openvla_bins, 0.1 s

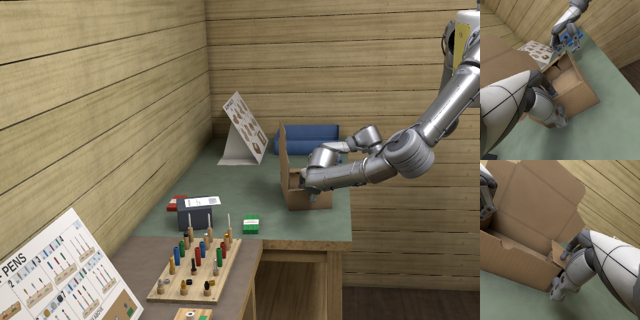R 297 43 2175, -44 87 23, -89 -45 -1, 27, tips 15 20 122, 16 79 126, 7 47 80, -11 43 71. L 240 131 1963, -7 87 49, 14 49 -86, 0, tips 19 -42 119, 19 -64 122, 7 -49 67, -11 -47 60. Base. Camera 720, -5 -96 -27

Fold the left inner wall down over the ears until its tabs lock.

130 123 133 129 130 120 68 128 128 128 128 128 128 128 128 128 128 128 128 128 128 128 128 128 128 1 128 128 128 128 128 128 128 128 128 128 128 128 128 128 128
